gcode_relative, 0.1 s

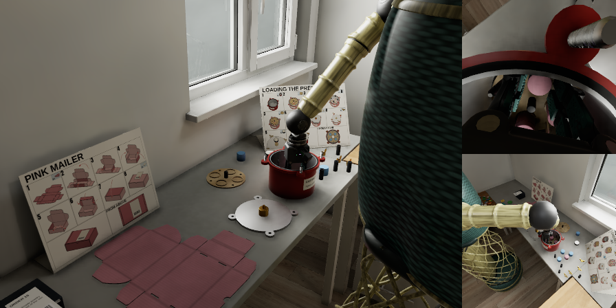R 636 -160 58, -5 2 -100, 44 90 -1, 41. Base. Camera -343 756 810, 76 -49 -44, -54 -84 0

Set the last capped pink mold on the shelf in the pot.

G91 G1 X-0.1 Y0.5 Z3.9 A0.0 B0.0 C0.0 S48.5
